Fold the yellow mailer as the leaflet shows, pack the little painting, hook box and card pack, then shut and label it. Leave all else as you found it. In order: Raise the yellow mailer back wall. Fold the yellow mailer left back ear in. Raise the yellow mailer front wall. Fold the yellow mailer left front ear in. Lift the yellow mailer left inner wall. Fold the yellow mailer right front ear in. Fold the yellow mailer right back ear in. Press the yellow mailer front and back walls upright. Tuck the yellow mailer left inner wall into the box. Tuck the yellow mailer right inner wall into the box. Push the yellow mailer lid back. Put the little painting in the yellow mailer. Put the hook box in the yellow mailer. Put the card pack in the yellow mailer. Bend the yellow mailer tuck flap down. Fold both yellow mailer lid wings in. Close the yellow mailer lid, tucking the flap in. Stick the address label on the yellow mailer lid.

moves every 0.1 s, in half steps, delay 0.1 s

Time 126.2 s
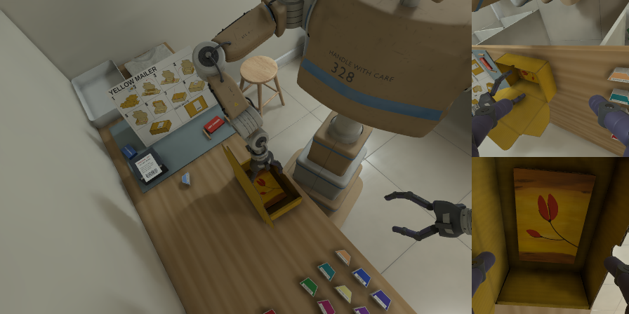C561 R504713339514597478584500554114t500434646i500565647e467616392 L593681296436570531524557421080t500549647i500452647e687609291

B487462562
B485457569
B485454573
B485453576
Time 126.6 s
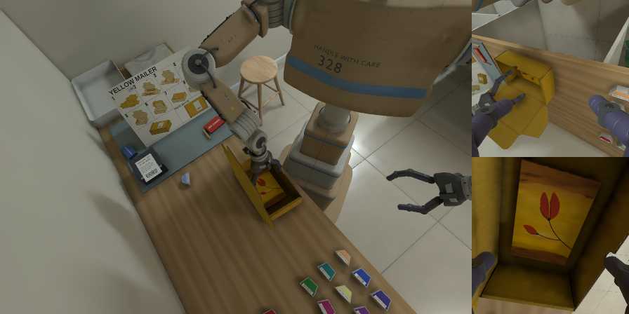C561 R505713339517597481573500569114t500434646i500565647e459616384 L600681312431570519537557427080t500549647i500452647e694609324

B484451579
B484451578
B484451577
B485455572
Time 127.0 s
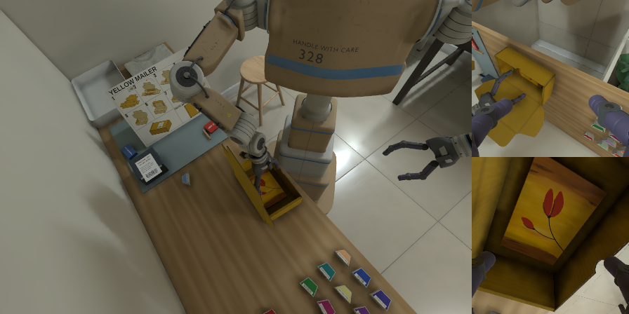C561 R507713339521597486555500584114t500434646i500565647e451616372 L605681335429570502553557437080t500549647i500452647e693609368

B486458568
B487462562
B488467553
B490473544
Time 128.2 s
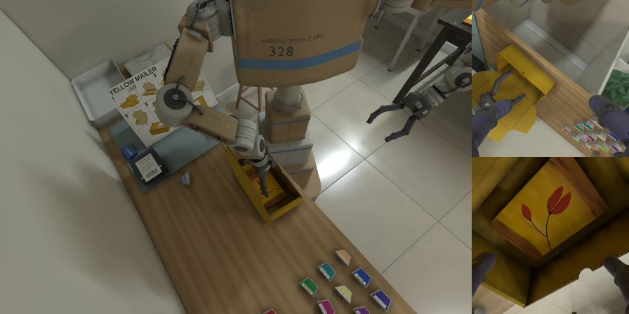C561 R508713339525597493526500596114t500434646i500565647e445616354 L603681366431570480570557457080t500549647i500452647e677609425

R483496554495498487500t500510500i500492499
R470494605489494473500t500504501i500497501
R457490630486492463500t500508502i500490502
R453486625484492460500t500501500i500496500
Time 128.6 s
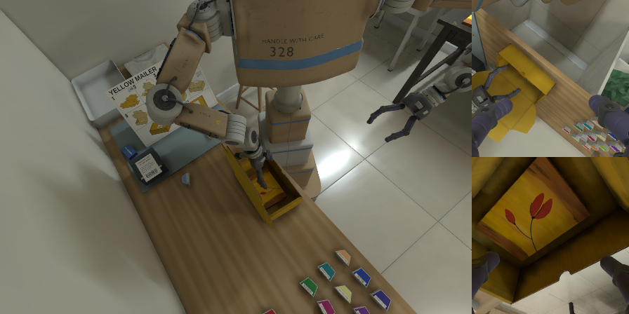C561 R505713350534594490525502597103t500440646i500560647e434619359 L603681366431570481570557457080t500549647i500452647e677609425

R445484619482494458500t500501499i500498499
R438482612480494458500t500500499i500500499
R423478603475492458500t500502499i500498499
R409476591470492462500t500504500
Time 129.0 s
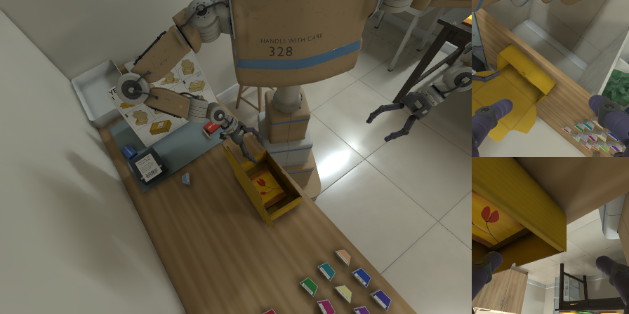C561 R495710375559578482521507598099t500441646i500557647e404626389 L602680366431570480570557457080t500549647i500452647e677609425

R399474576471492469500t500504500i500494500
R392472564472492477500t500511501i500485501
R384472550472494484500t500501500i500496500
R380472535474494492500i500504500
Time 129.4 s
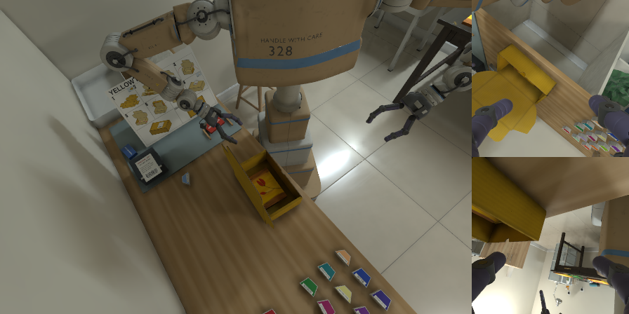C561 R474704392576559472518522596087t500447646i500551647e392614415 L602680366431570480570557457080t500549647i500452647e677609424

R378474522477494500500e497444535 Le502500499
R375474512479494509500e501446530
R374478502482494519500t500499500e503448523
R375480493484494525500e505450526
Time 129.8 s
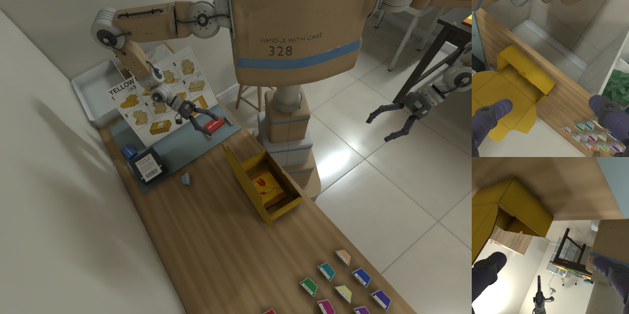C561 R449698396577554466514538591091t500446646i500553647e391602424 L602680366431570480570557457080t500549647i500452647e677609424

R379482488487494533500
R378486483490494539500
R377490482492494545500
R380494479494494548500
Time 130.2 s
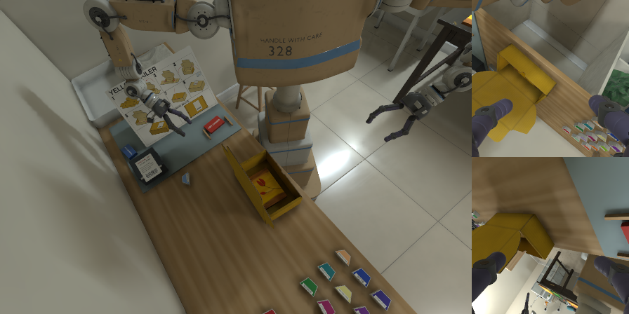C561 R421695393565567463499548587092t500445646i500554647e393591429 L602680366431570480570557457080t500549647i500452647e677609424

R382498478498492552500
R383504480500488556500
R382512483503486556500
R383520487505484555500
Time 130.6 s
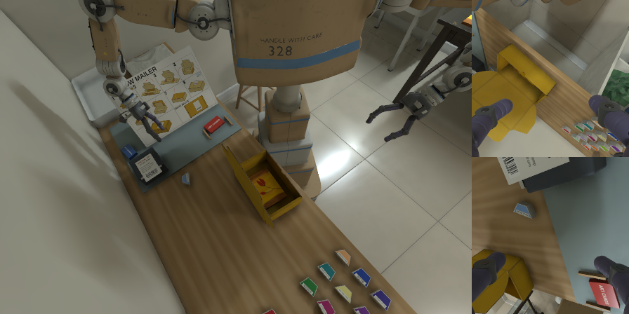C561 R395696389538586465475546585092t500445646i500554647e394584428 L602680366431570480570557457080t500549647i500452647e677609424

R383528493506482553500
R386536500509480551500
R389546510511478547500
R394556520512474544500
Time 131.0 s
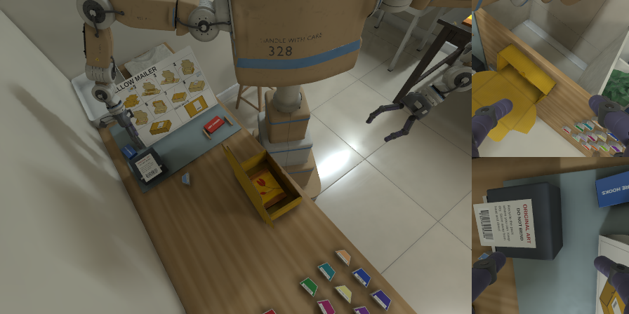C561 R365703387504596474446524581092t500445646i500554647e393590421 L602680366431570480570557457080t500549647i500452647e677609425

R404564529512474539500
R415564538513474533500
R451540528509484521500
R484516515
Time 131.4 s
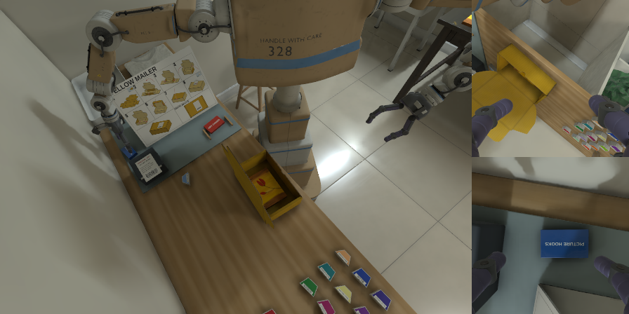C561 R345716393484597481429502570092t500445646i500554647e392604417 L602680366432570480570556457080t500549647i500452647e677609425

hold
hold
hold
hold
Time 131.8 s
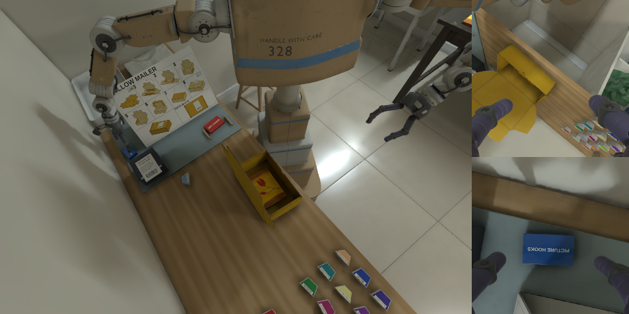C561 R344717393482597481428500570092t500445646i500554647e392605417 L602680366431570480570557457080t500549647i500452647e677609424

hold
R504498502
hold
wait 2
R499526498
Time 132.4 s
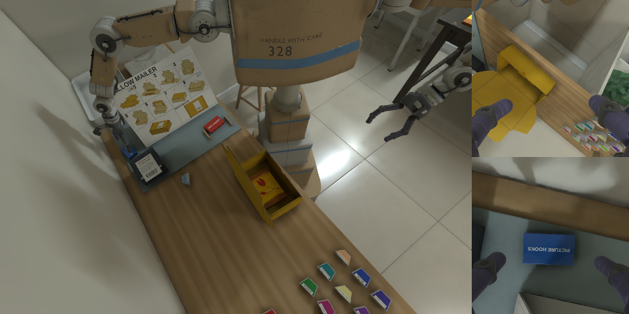C561 R344717393482597481428500570092t500445646i500554647e392605417 L602680366431570480570557457080t500549647i500452647e677609424

R496554495
R498562497
R500550500
R501534502
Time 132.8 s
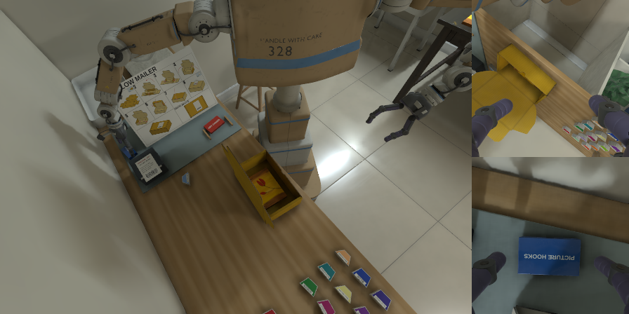C561 R344727392483597482428500570092t500445646i500554647e392615416 L602680366432570480570557457080t500549647i500452647e677609424

R501518502
R501504502
hold
R502498503
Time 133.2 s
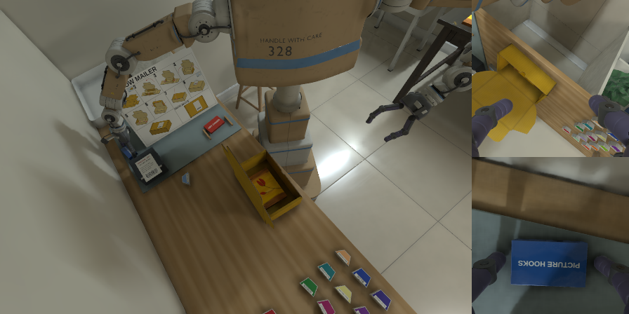C561 R344732392482597481428500570092t500445646i500554647e394621416 L602680366431570480570557457080t500549647i500452647e677609425

hold
Rt500506500i500496500
hold
hold
Ri500496500
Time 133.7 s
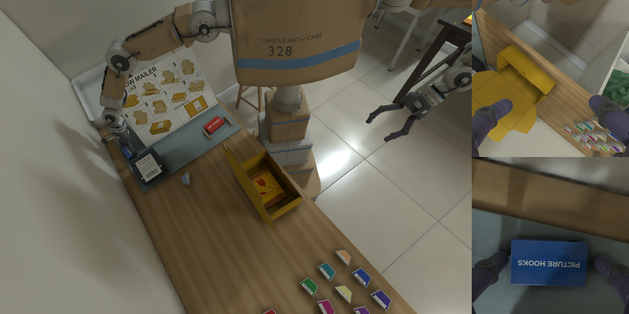C561 R344732393482597482428500570087t500449646i500553647e394621416 L602680366431570480570557457080t500549647i500452647e677609424

Ri500495500
hold
Rt500496500i500495500
Ri500495500
Ri500495500
Ri500495500
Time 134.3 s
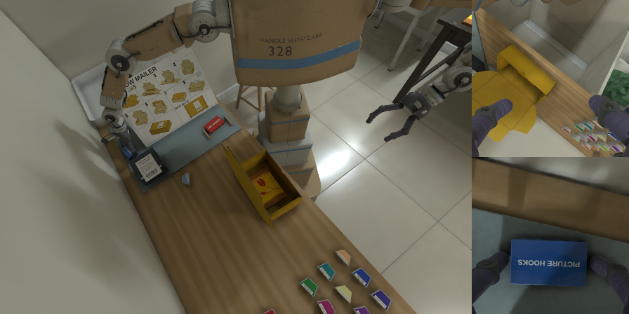C561 R344732393482597482428500570084t500448646i500549646e394621416 L602680366431570480570557457080t500549647i500452647e677609424

Ri500495500
Ri500495500
Ri500495500
Rt500506500i500494500
Rt500512500i500487500
Rt500518499i500479498
Rt500516499i500477497
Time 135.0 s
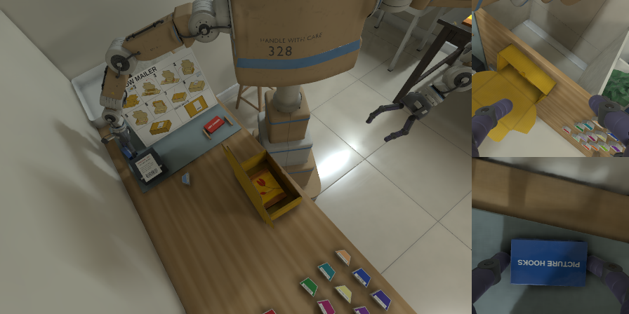C561 R344732393482597482428500570074t500452646i500543646e394621416 L602680366431570480570557457080t500549647i500452647e677609424

Rt500515498i500477496
R503496500t500516498i500476495
R503490500i500475495
R501478502
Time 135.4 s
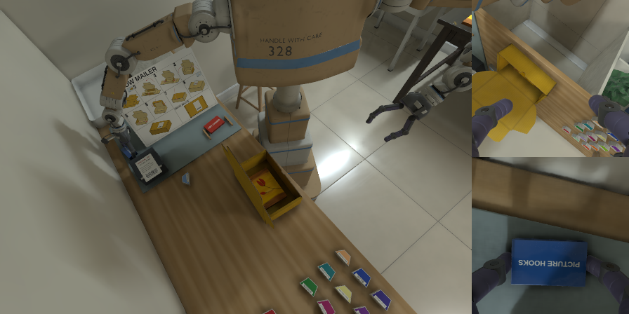C561 R344732392482597482428500570068t500456646i500541646e394621416 L602680366432570480570557457080t500549647i500452647e677609424

R500450503i500476496
R500430503
R501446502
hold
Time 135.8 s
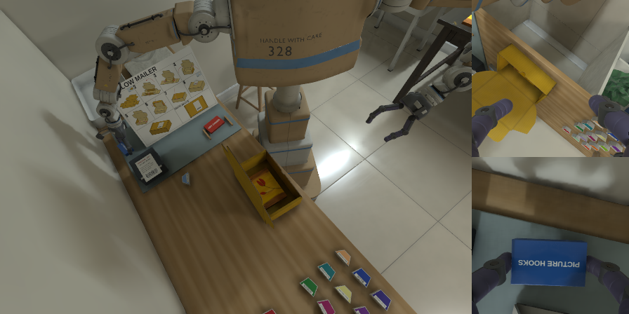C561 R344722393482597481428500570068t500456646i500541646e392611417 L602680366431570480570556457080t500549647i500452647e677609425

hold
hold
R501496502
R508490501500502497500
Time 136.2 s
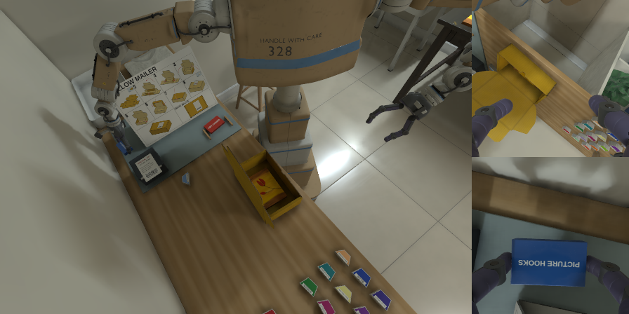C561 R344721392482597481428500570068t500456646i500541646e392609417 L602680366432570480570556457080t500549647i500452647e677609424

R541466494504518489500
R579440487510536480500
R601432490513542475500
R608438495515544473500e505444516
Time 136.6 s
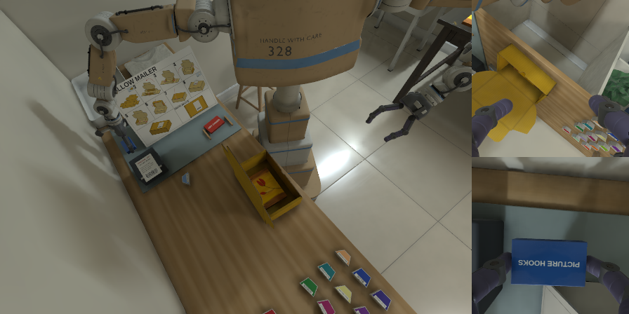C561 R355713390489599488442503581068t500456646i500541646e392600417 L602680366432570480570556457080t500549647i500452647e677609425

R614448503519546475500e505460513
R616458509518544478500
R621466515521544481500
R622474517521544484500
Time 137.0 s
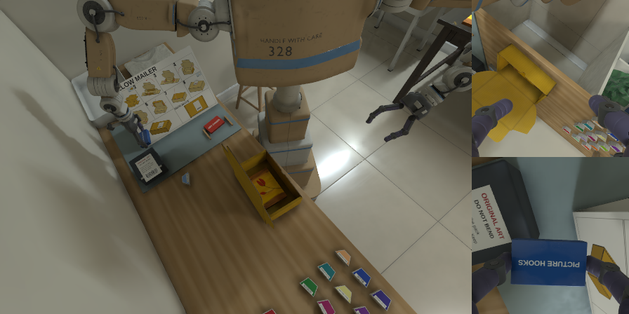C561 R379703391503600501471500596068t500456646i500541646e393589420 L602680366432570480570557457080t500549647i500452647e677609425

R624480520520542487500
R623486521520542490500
R622494519519540492500
R624498520519538495500
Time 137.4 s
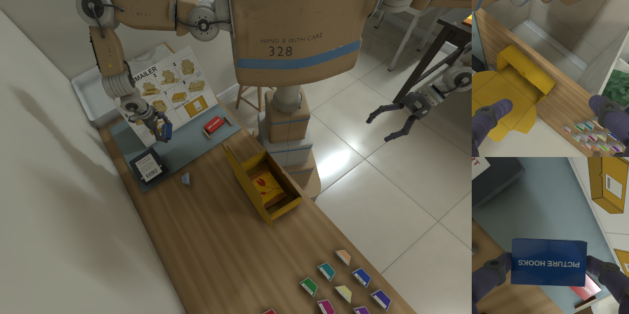C561 R409700396514598514505485599068t500456646i500541646e393589420 L602680366431570480570557457080t500549647i500452647e677609425

R625502517519536498500
R625506514517538499500
R620510508515536503500
R624514502516536505500
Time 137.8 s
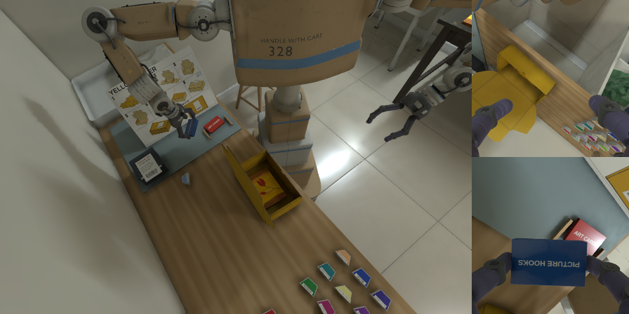C561 R432701398518596521528475592068t500456646i500541646e392598416 L602680366431570480570557457080t500549647i500452647e677609425

R621516492515536509500e529642427
R622516484514534512500e551632402
R610514475510530513500e569584380
R601512470508526514500e580546372
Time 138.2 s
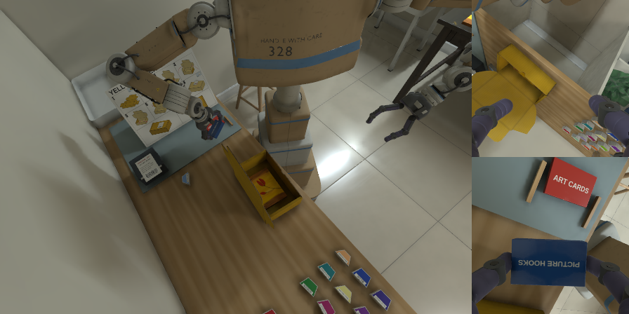C561 R458705396518595526552468580068t500456646i500541646e398625401 L602680366432570480570556457080t500549647i500452647e677609425

R595512459506526518500e594524371
R598512447505526519500e616510372
R596510435502526522500e627488380
R592508423500526523500e634464393
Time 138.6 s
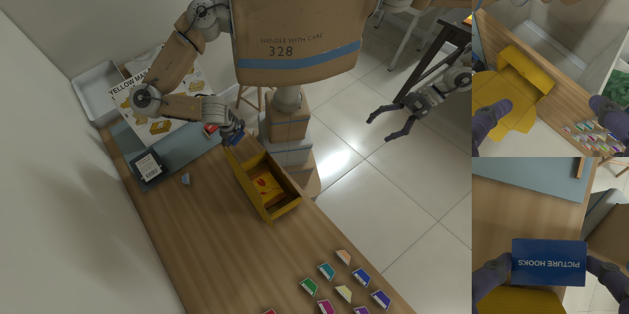C561 R481709384508596528572475565068t500456646i500541646e425631367 L602681366432570480570557457080t500549647i500452647e677609425

R585504414497522522500e636444411
R574502407496518524500e638436433
R565500401493518523500e640430452
R557498395493516523500e642432473
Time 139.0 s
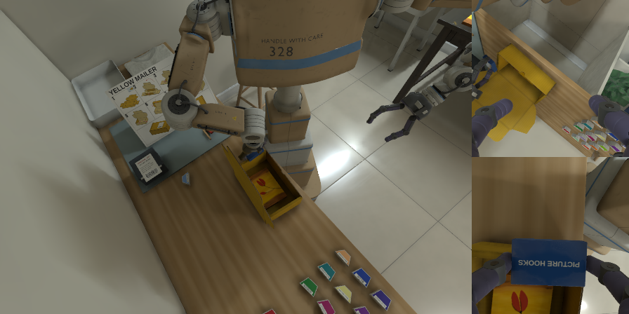C561 R495710366496596526583489555068t500456646i500541646e448621354 L603680366431570480570557457080t500549647i500452647e677609425

R540494415492510516500e611450490
R520494457493504508500e558474500
Re514498502
hold
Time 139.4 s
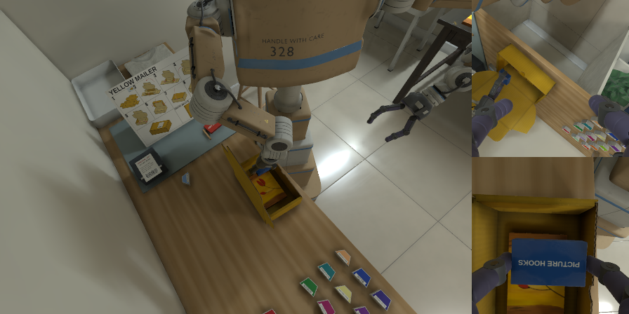C561 R503710351487597523587500549068t500456646i500541646e470611351 L603680366431570480570557457080t500549647i500452647e677609425

hold
hold
hold
hold
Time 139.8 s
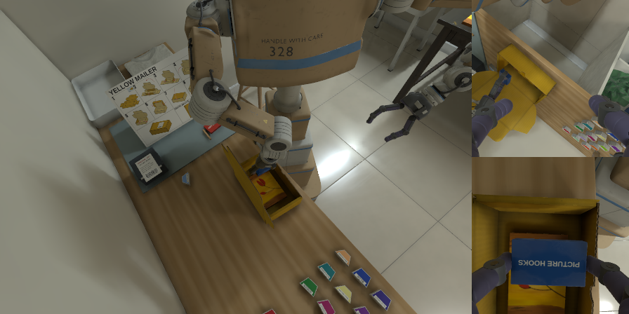C561 R503710351487597522587500549068t500456646i500541646e470611351 L603680366431570480570557457080t500549647i500452647e677609425

R495496504
hold
hold
hold
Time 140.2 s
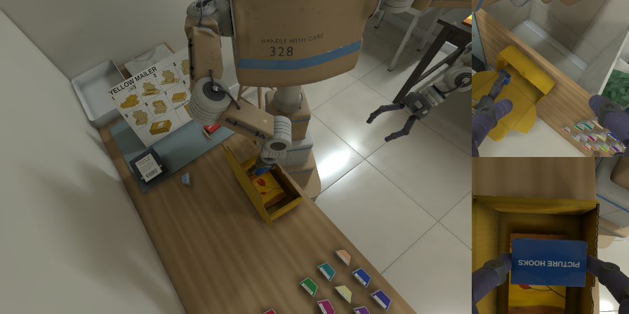C561 R502710352487597522587500549068t500456646i500541646e469611351 L603680366431570480570557457080t500549647i500452647e677609425

R484504495
R471516489
R475538491
R490558497
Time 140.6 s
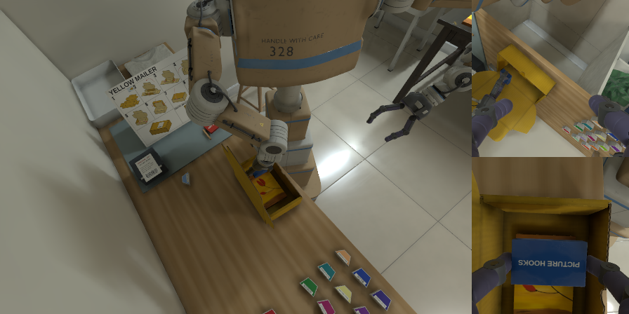C561 R499712350487597522587500549068t500456646i500541646e468612351 L603680366431570480570557457080t500549647i500452647e677609425

R498568501
R498566501
R497546502
R497526502
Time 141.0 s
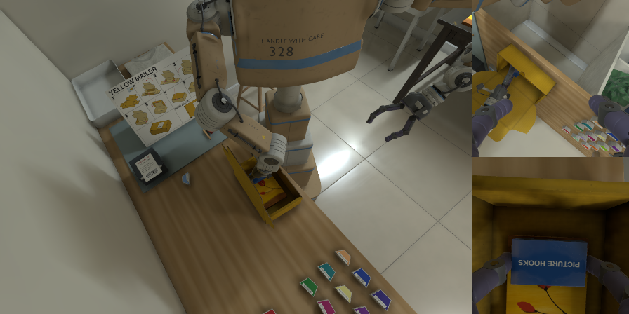C561 R498727350487597523587500549068t500456646i500541646e472623353 L603681366431570480570557457080t500549647i500452647e677609425

hold
R498500501
hold
hold
Rt500512499i500481497
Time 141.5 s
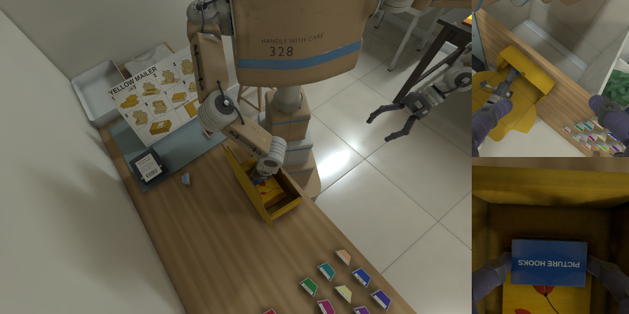C561 R499729350487597522587500549068t500456646i500541646e472624353 L603680366431570480570557457080t500549647i500452647e677609425

Rt500504500i500494500
Rt500499500i500501500
Rt500497500i500503500
Rt500495500i500505500
Rt500492500i500510500
Rt500494500
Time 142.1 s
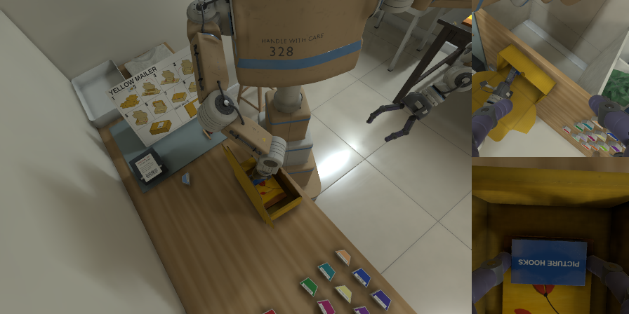C561 R499729350487597522587500549080t500450646i500546647e472624353 L603680366431570480570557457080t500549647i500452647e677609425

Rt500498500i500505500
Rt500501500
hold
R498496504
R498484504
R497466502
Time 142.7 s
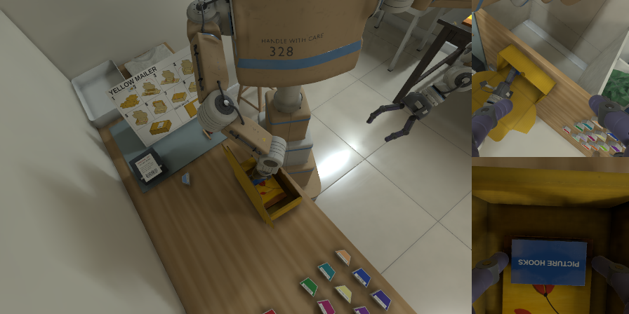C561 R499729350487597522587500549087t500448646i500552647e472624353 L603680366431570480570557457080t500549647i500452647e677609425

R498432501e486448488
R498410501
R497432502
hold
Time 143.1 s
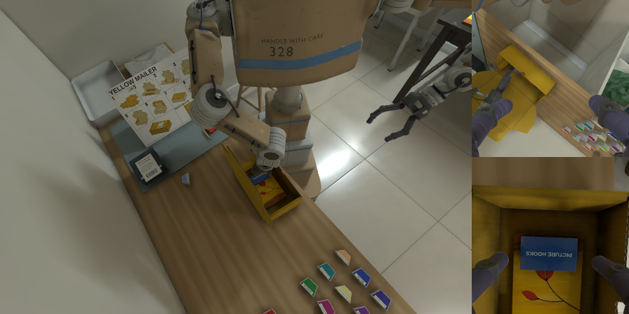C561 R499716349487597522587500550087t500448646i500552647e468615351 L603680366431570480570557457080t500549647i500452647e677609425

R497494502
hold
hold
B500502496
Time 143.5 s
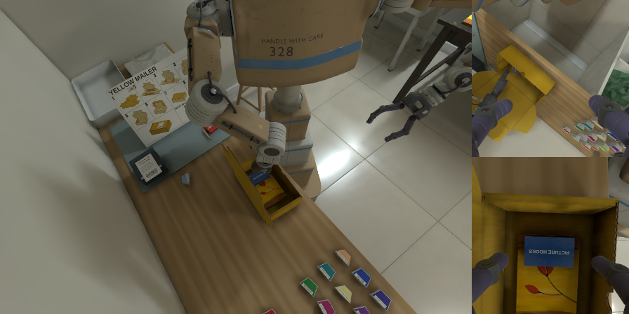C561 R498713350487597522587500549087t500448646i500552647e468613351 L603680366431570480570557457080t500549647i500452647e677609425

B501506488
B502510479
B503514470
B504518461
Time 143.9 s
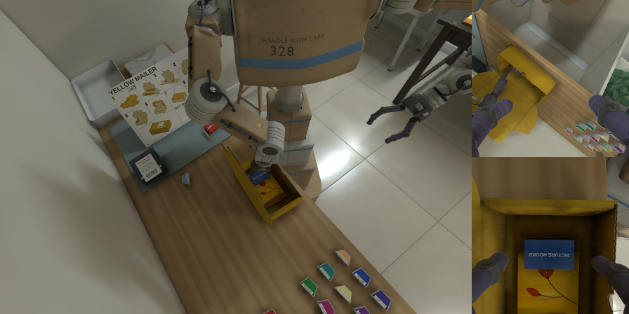C561 R498713351488597523589500546087t500448646i500552647e467613354 L602680363431570483568557454080t500549647i500452647e680609416

B506521454
B507524446
B507527440
B508531434
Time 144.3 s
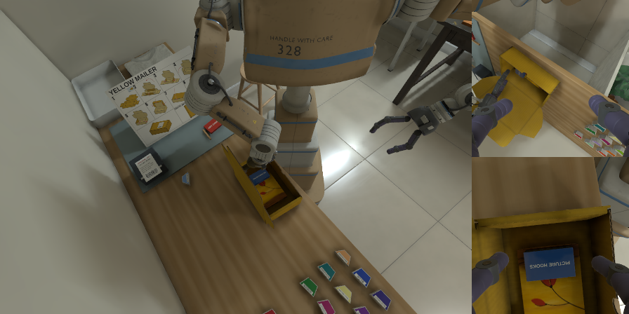C561 R496713354491597524594500534087t500448646i500552647e466613361 L601680353429570492562557446080t500549647i500452647e684609399

B508532430
R500498503 B509534425
B510536422
B511538418
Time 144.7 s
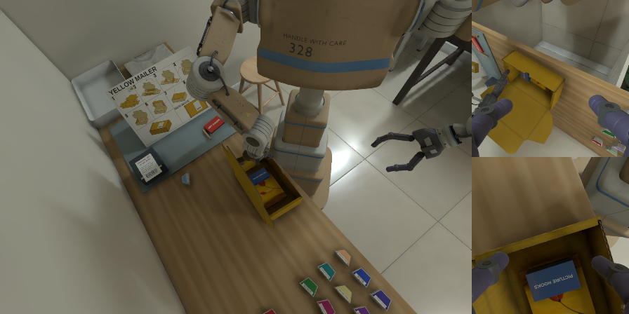C561 R494713362497597525599500511087t500448646i500552647e466613377 L596680336429570509547557432080t500549647i500452647e687609355

B511537417
B510537418
B510537419
B510537419
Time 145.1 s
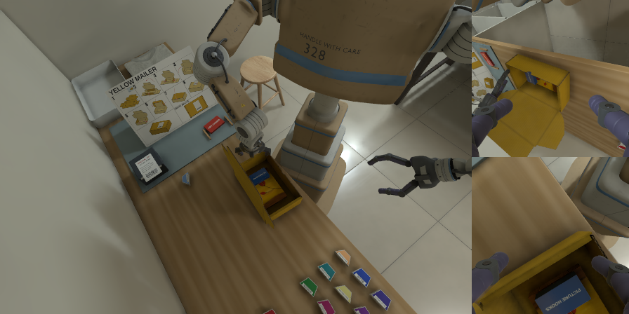C561 R494713369503597526599500489087t500448646i500552647e469613388 L588681321433570525531557424080t500549647i500452647e682609326

B510536422
B509534426
B509532429
B508530434
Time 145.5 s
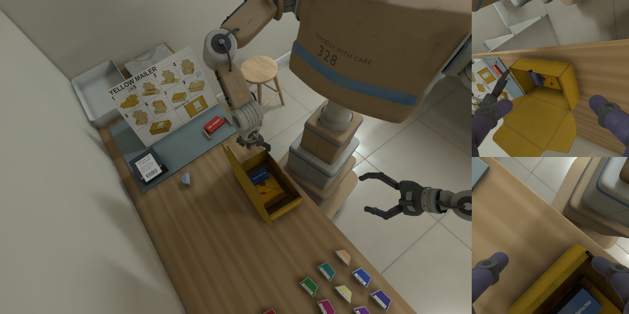C561 R495713376509597524594500466087t500448646i500552647e476613401 L575680308440570539513557419080t500549647i500452647e668609290

B507527442
B506525447
B505521455
B504517463
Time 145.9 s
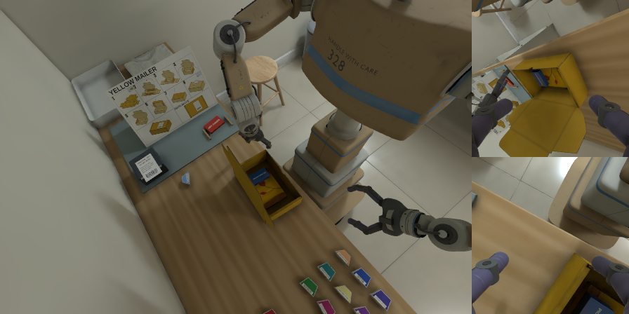C561 R497713382513597522586500450087t500448646i500552647e483613409 L564680300449570550498557418080t500549647i500452647e652609266

B503513471
B502509480
B501505489
hold
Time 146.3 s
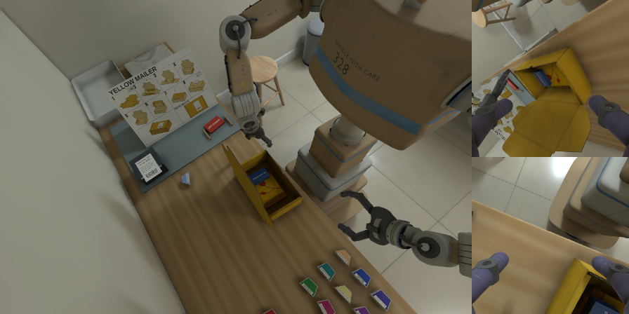C561 R499713385515597521581500442087t500448646i500552647e487613413 L558680297453570554490557418080t500549647i500452647e642609255

hold
hold
hold
R461502535476504501500t500505500i500495500
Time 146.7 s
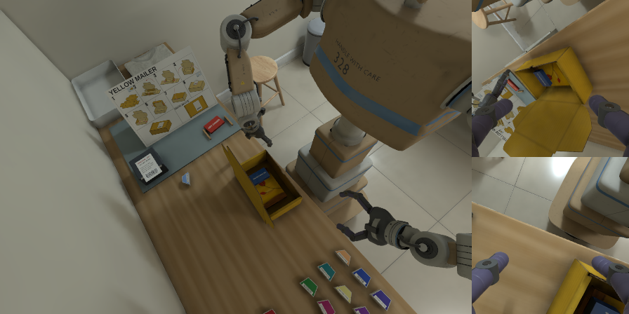C561 R499713385515597521581500441087t500448646i500552647e487613413 L557680297454570554490557418080t500549647i500452647e641609254

R422504569450508504500
R404504585438510508500i500495500
R407506583441512516500t500502500i500497500
R411506577446512525500t500497500i500499500
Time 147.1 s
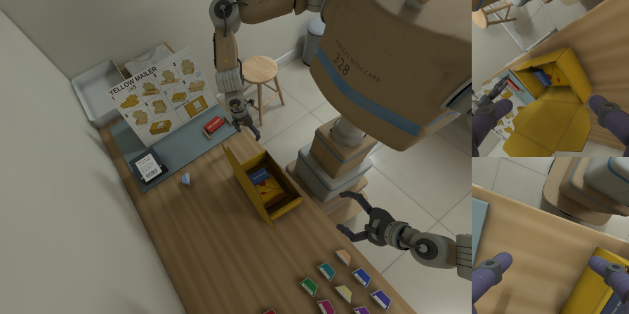C561 R485714395512599492579485440078t500453646i500547647e479612444 L557680297454570554490557418080t500549647i500452647e641609254

R411506577451514535500t500502500i500493500e547516664
R409508579462518545500t500501500i500499500e554514631
R408508577469522552500t500505500i500493500
R409508576478524553500t500501500i500502500
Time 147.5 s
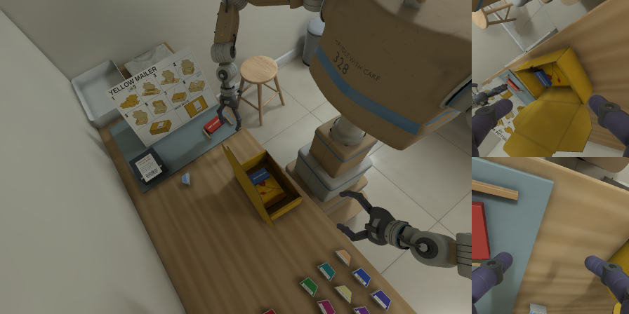C561 R465716410487590459577483438073t500453646i500543647e487615479 L557680297454570554490557418080t500549647i500452647e642609254

R414508572485526552500
R447502546491518535500e523526523
Re512518509
hold
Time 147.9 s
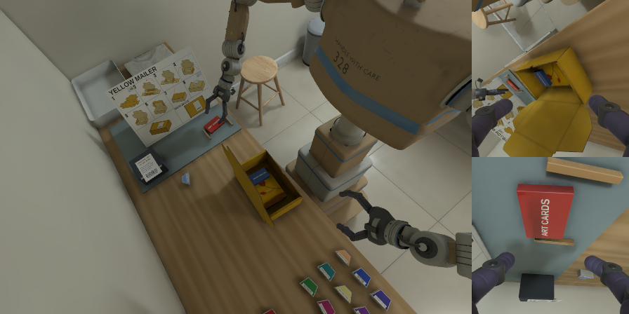C561 R447718424452575454569500427073t500454646i500544647e496621490 L557680297454570554490557418080t500549647i500452647e641609254

Ri500501500
R503504500
R502528503
R501554504
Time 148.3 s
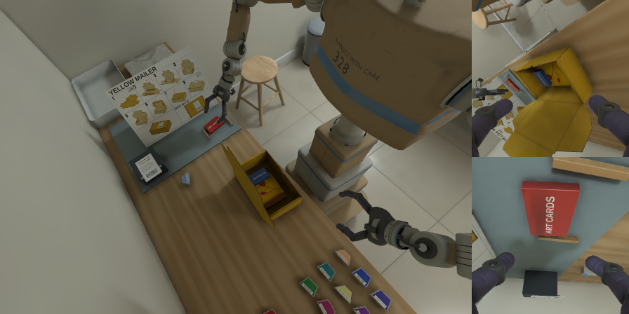C561 R447718424451574454569500427074t500454646i500545647e496622490 L557680297454570554490557418080t500549647i500452647e641608254

R500560503
R501552502
R503534500
R503518500
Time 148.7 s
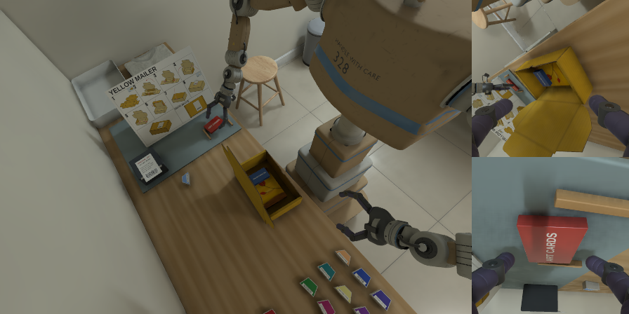C561 R447730425452574454569500427074t500454646i500545647e495630484 L557680297454570554490557418080t500549647i500452647e641608254

R501506502
hold
hold
Rt500505500i500495500
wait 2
